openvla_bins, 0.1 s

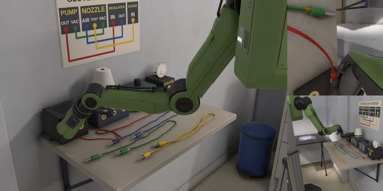R -275 130 1090, -37 21 90, -53 75 -39, 2, tips 19 35 105, 18 60 109, 6 45 63, -10 43 56. Base. Camera 570, -1 -93 -37

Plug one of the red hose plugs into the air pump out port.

128 128 128 128 128 128 1 128 128 128 128 128 128 128 128 128 128 128 128 128 128 128
